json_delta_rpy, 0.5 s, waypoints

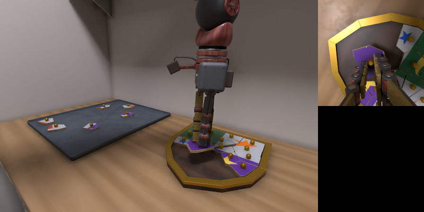R 506 -418 76, 0 1 -100, 96 28 0, 11. Base. Camera 127 -460 265, 88 37 -29, 39 -92 1

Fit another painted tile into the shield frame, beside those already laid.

{"arm": {"position": {"x": -31.1, "y": -59.8, "z": -23.5}, "rotation": {"roll": -0.8, "pitch": 0.1, "yaw": -8.6}, "grip": 0.00}}
